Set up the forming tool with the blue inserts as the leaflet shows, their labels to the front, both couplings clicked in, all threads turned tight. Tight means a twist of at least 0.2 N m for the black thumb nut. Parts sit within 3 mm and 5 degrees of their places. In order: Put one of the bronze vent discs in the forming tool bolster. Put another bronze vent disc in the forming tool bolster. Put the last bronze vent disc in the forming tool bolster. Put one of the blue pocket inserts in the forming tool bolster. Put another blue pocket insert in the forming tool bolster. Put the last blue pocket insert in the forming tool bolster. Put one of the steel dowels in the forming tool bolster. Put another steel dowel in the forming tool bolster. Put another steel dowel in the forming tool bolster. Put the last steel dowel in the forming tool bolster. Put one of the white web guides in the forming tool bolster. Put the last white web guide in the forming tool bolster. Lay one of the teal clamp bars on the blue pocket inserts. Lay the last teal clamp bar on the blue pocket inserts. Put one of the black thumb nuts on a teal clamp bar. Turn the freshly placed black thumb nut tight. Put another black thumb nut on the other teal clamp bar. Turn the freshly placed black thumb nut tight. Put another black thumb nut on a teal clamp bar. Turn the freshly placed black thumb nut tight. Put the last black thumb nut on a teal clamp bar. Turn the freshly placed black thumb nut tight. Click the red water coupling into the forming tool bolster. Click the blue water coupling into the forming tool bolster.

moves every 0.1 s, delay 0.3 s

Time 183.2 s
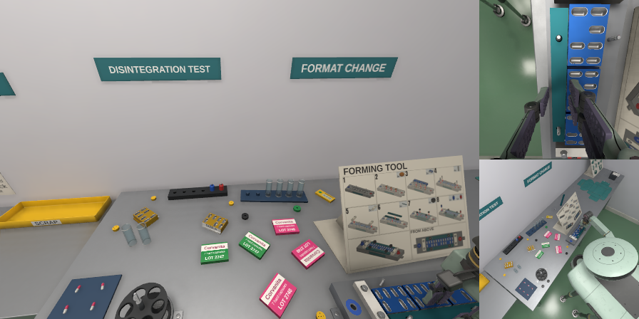C529 R611618299500600500489500599034e586568213

R497471501
R486460507500499500500
R472459514500498500500
R457468522e499477515
R447481527500498500500e500480519
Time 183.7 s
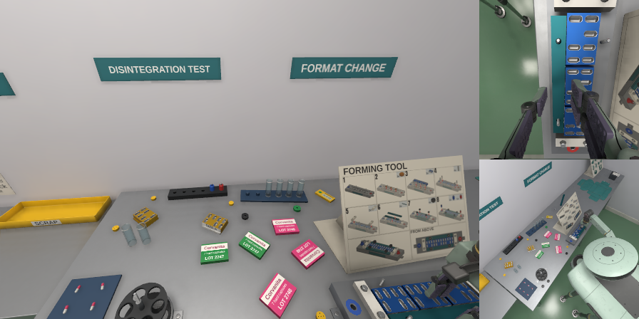C529 R611612299500600500489500599038e586565214

R442492529500497501500e502485523
R440497530500497501500
R441500533500497501500
R443501536500497500500
R446501540500497501500
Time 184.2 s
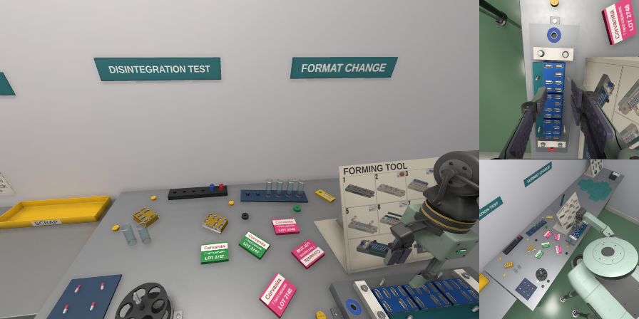C529 R586599312500600500485500599038e586555221

R450500542500498501500
R452500546501497501500
R456500548501497500500e495499560
R459500551501497500500e493507565
R461501553500497501500e488507565
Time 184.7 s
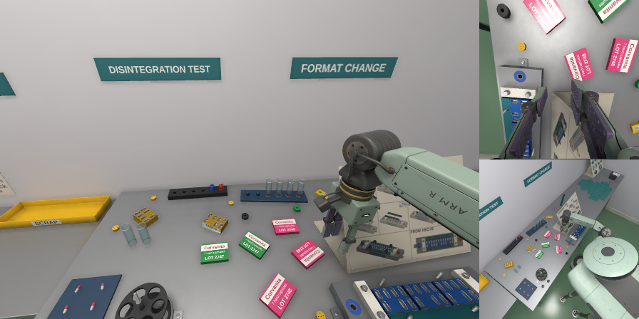C529 R558599331500600500480501598038e587549244

R463501555500497501500
R464500557501497500500
R467500557501497500500
R467500558501497500500
R467500559
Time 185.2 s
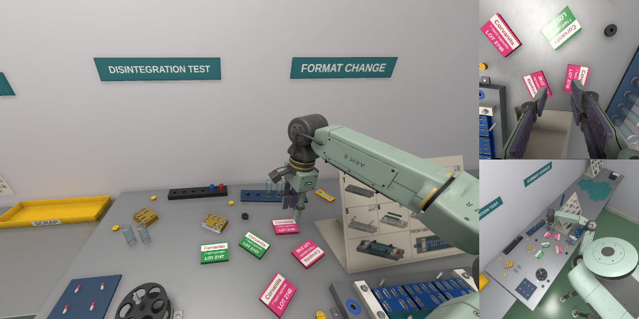C529 R540599355500600499476501597038e581550276

R468500556502498500500
R470500554502498500500
R472501551501498499500
R478501541501498499500
R484500530
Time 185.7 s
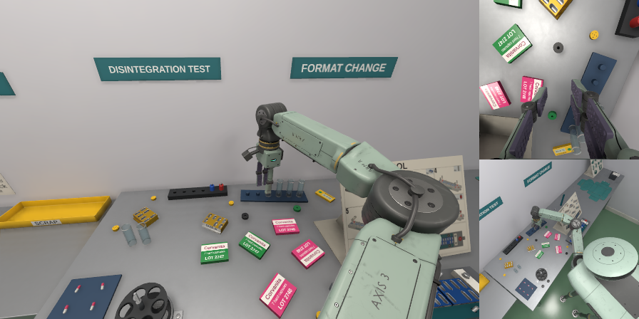C529 R521599386499600499471501596038e563551305

R493500516
hold
hold
hold
hold
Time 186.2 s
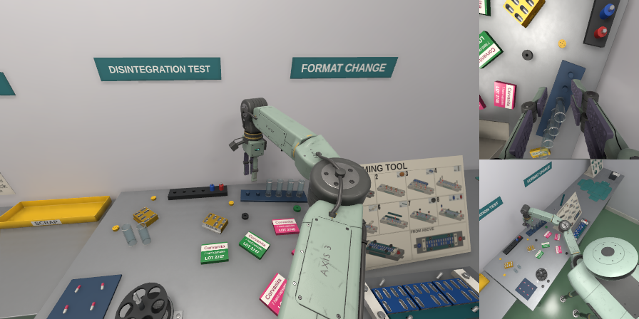C529 R511599402500600499469501595038e544554320

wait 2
B500498500
B501495501
B502492501
B502490501
B502487501
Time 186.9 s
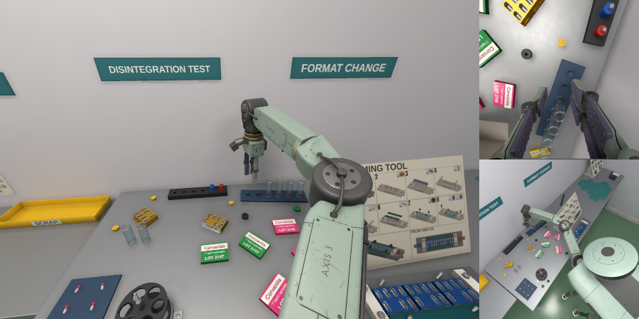C529 R512599402500600500469500595038e545554319

B503484502
B504482503
B504480503
B505477503
B505474503
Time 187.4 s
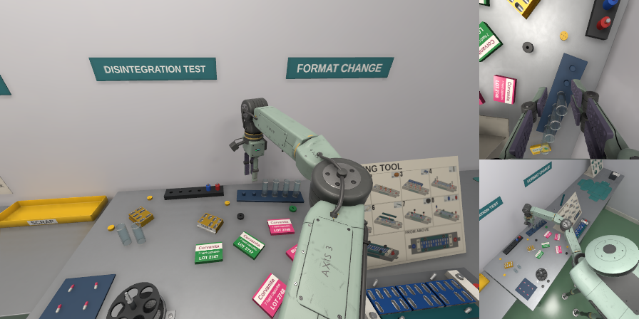C529 R512599402500600500469500595038e545554320

B506473503
B506470503
B506469504
B507466504
B507464505
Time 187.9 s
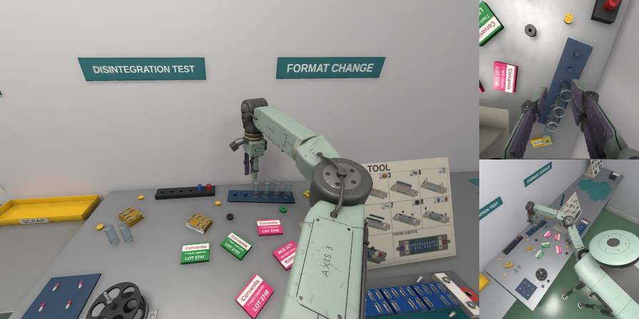C529 R512599402500600500469500595038e545554319

B508462505
B508461505
B508460505
B509458505
B509456505
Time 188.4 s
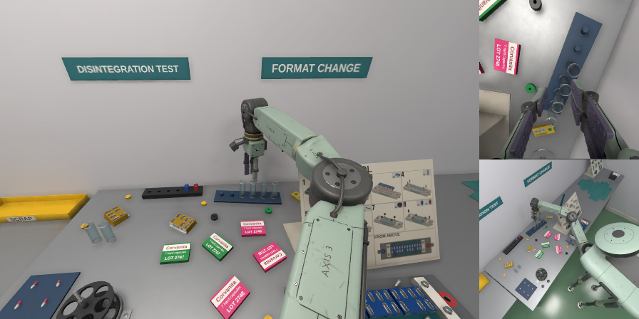C529 R512599402500600500469500595038e545554319

B509455505
B509453506
B510453506
B510452506
B510452506
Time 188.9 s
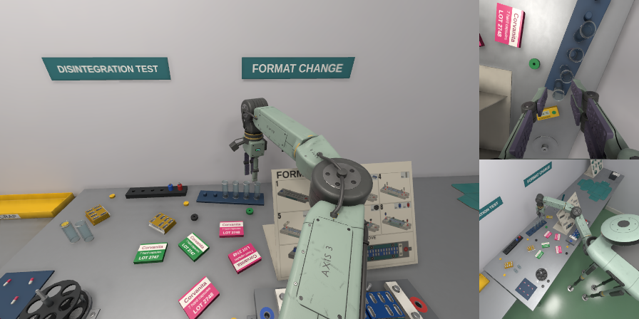C529 R512599402500600500469500595038e545554319

B510451506
B510452506
B510451506
B510450506
B510450506
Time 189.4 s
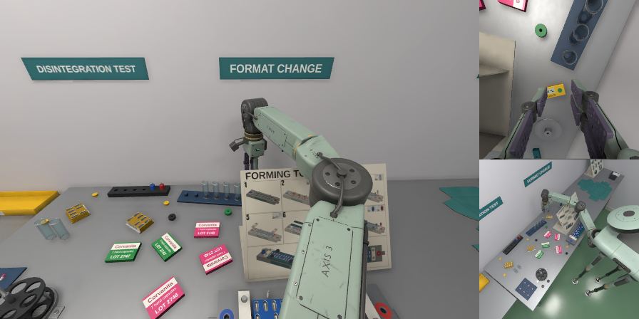C529 R512599402500600500469500595038e545554320

B510452506
B510451506
B510452506
B510453506
B510454506
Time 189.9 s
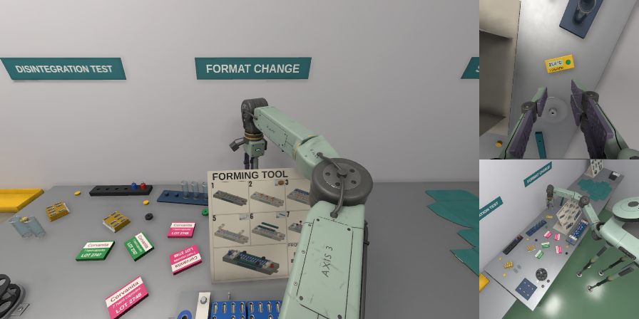C529 R512599402500600500469500595038e545554320

B509455506
B508456505
B508457505
B509458505
B509461505
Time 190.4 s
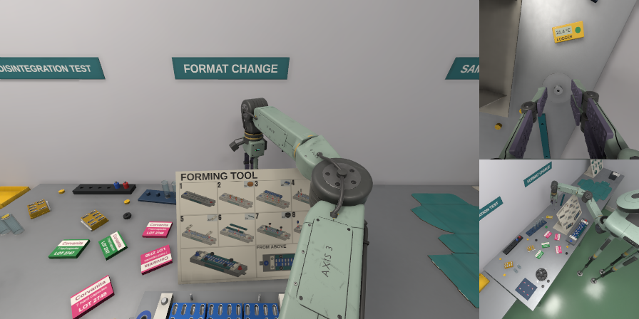C529 R512599402500600500469500595038e545554319

B508462505
B507464505
B507465504
B507467504
B506469504
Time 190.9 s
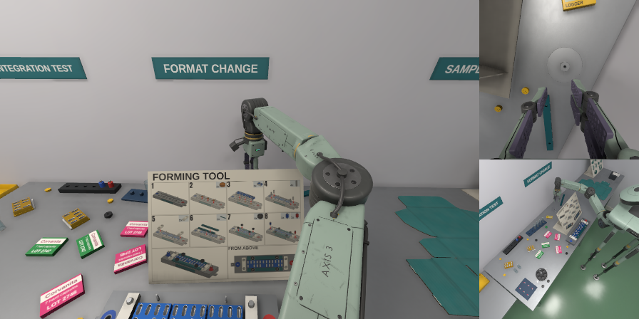C529 R512599402500600500469500595038e545554319

B505472503
B505473503
B505476503
B505478503
B504481502
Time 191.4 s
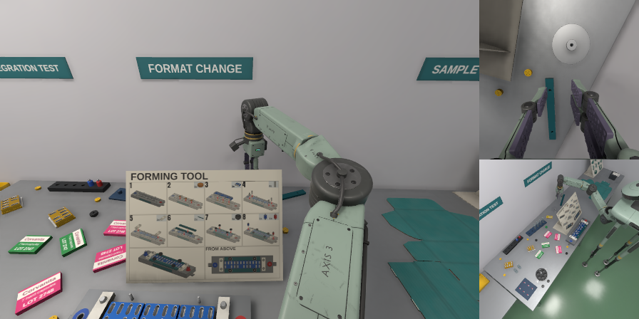C529 R512599402500600500469500595038e545554319

B503483502
B503486502
B503488502
B502491501
B501493501
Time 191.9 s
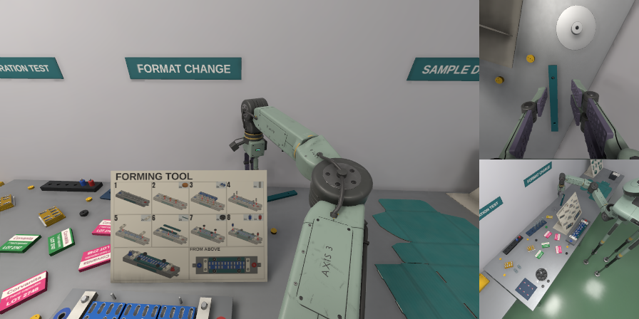C529 R512599402500600500469500595038e545554319

hold
hold
hold
hold
hold
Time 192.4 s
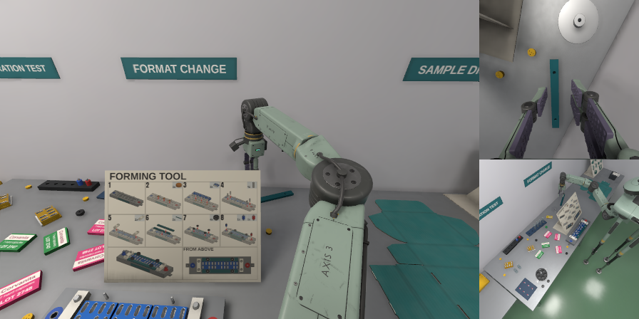C529 R512599402500600500469500595038e545554320

R512510502
R524519503
R532525504
R532525504
R531524504
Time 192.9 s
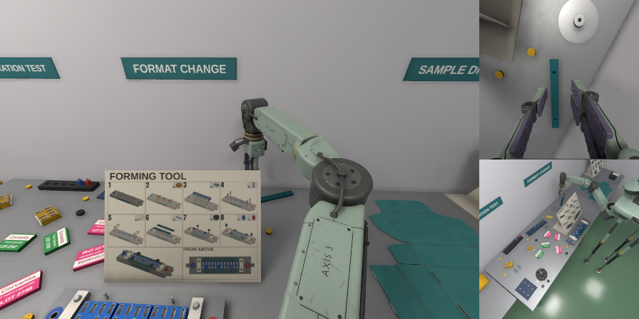C529 R513600402500600500469500595038e545554319

R528525504500499500500
R518529503
R507534501
R500532500
R500525500
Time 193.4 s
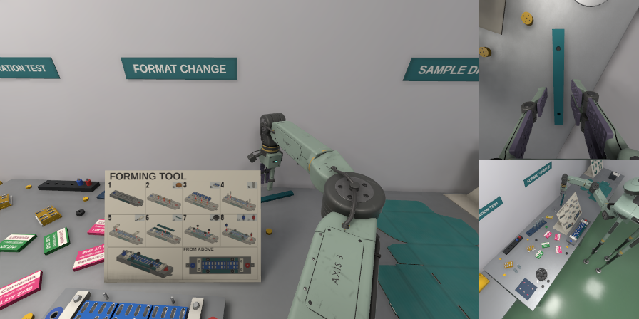C529 R529613404500600500469500595038e552561318

R500516500
R500511500
R500506500
hold
hold
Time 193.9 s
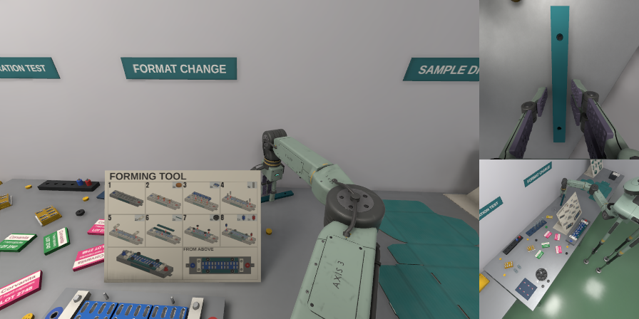C529 R531626405500600500468500595038e554568318

R500500500
R500500500500500500480
hold
hold
hold
hold
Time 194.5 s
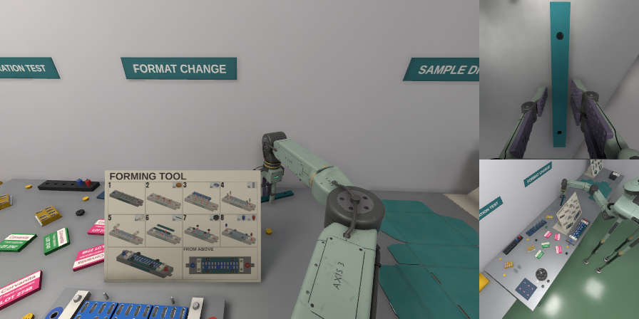C529 R531628404500600500468500595036e555569318

hold
hold
R500500500500500500493
R500500500500500500504
hold
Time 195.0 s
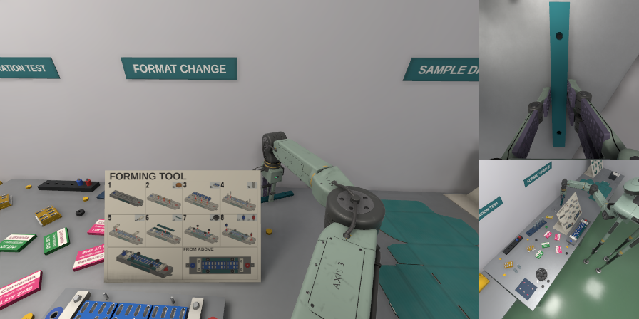C529 R531628404500600500468500595023e555569318

hold
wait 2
R500485500
R500467500
R499447500
R497438498500501500500
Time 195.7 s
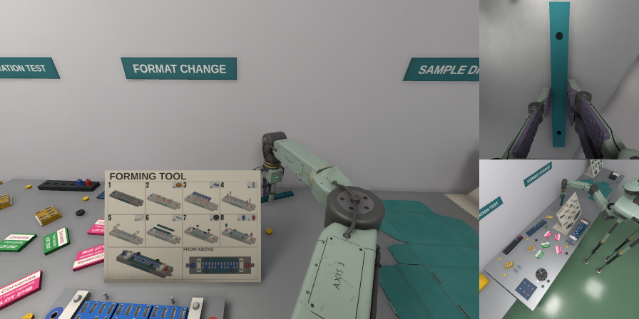C529 R531628404500600500468500595023e555569317

R490433493500502500500
R482434486500502500500
R473438478500502500500
R467443473499503500500
R462450470499504500500
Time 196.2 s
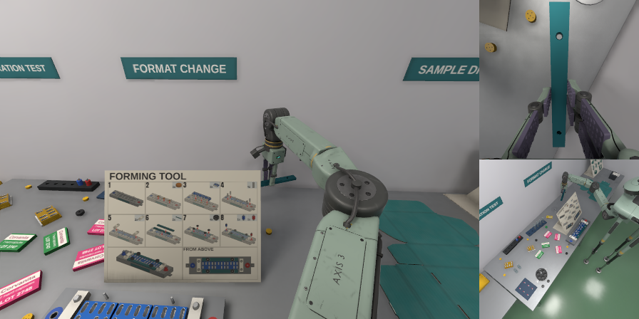C529 R529604403500600500470500595023e551557317

R459453468499504500500
R457453467500504500500
R457454466499504500500
R455459465499504501500
R452465462499504501500e488486497
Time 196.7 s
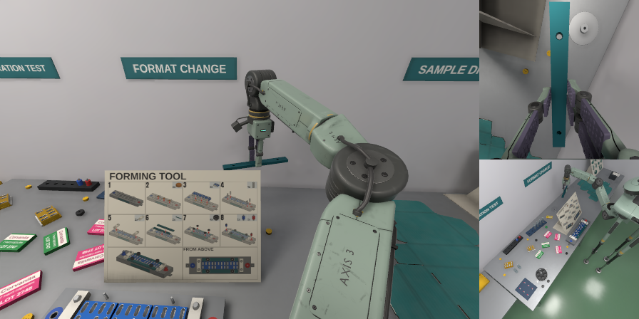C529 R512575390500600500475500597023e548542311

R449478460500504500500e491491498
R447491458499504500500e492493500
R443498456499504500500e490495502
R444500456499504501500e487498506
R444500456500504501500e483500509
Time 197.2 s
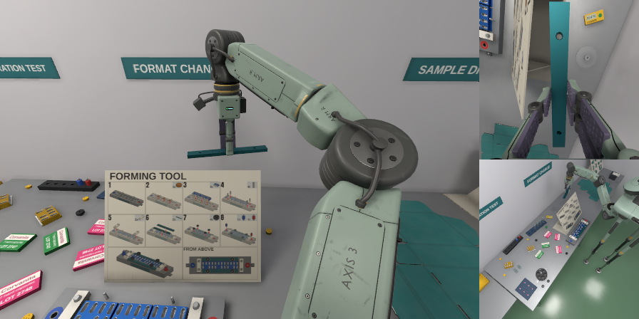C529 R489556372500600501482499598023e542532308

R444500456499505501500e478500511
R443500456499505501500e473500513
R444500457499504501500e468500513
R444500456500504501500e463501514
R444503456500504500500e459504515
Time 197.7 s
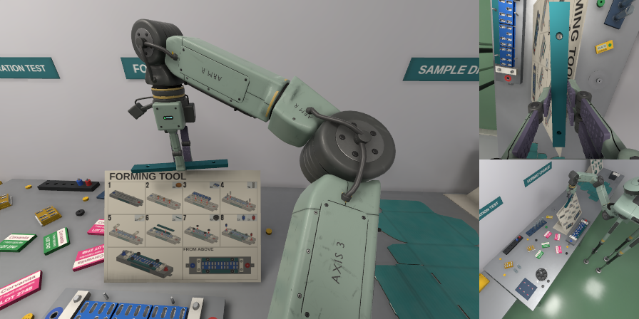C529 R464556351501600501488499599023e535530311

R449513460500504500500e460513518
R453527463499504501500e465515516
R461543469499504501500e473520516
R467554474500503501500e477529520
R471560478500503501500e479530519
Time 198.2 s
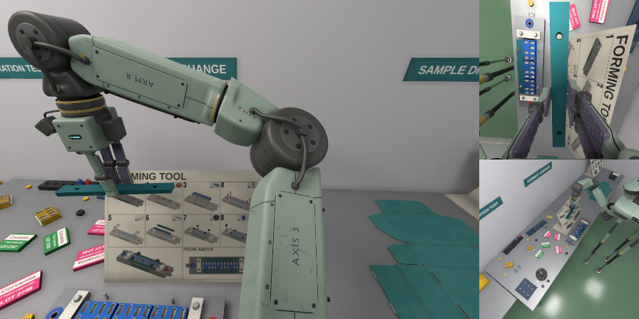C529 R433558327501600500497500600023e516531318

R473561480499503501500
R478559482500503500500
R482557485500502500500
R490548492500502501500
R496536498
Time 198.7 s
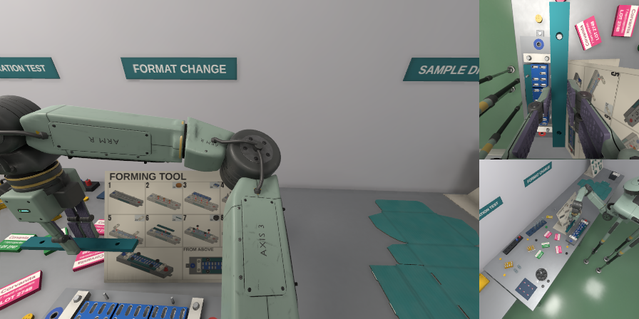C529 R417581314500600500502500600023e503543326

R500519501
R500507501
hold
hold
R514499499
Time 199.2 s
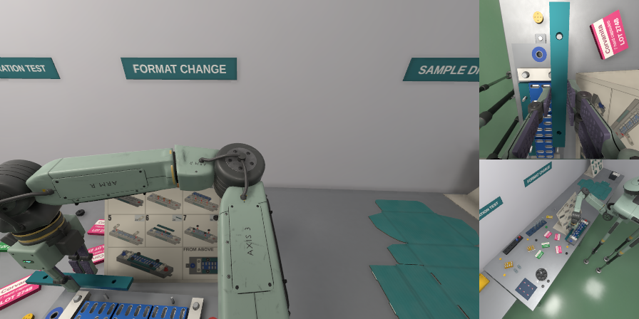C529 R411606309500600500506500600023e499551329

R528499497
R542499495
R546500495
R541500496
R531499497499499499500
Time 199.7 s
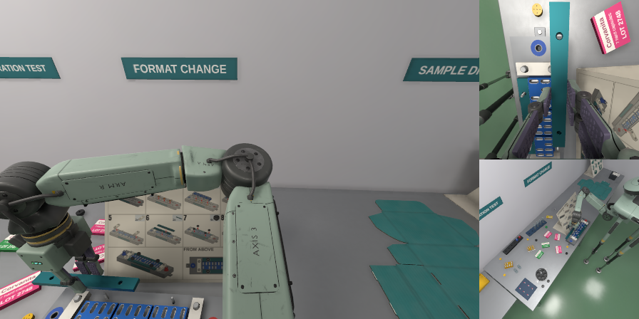C529 R415606309500600500506500600023e505551329

R517499498
hold
hold
R500500500
R503501500
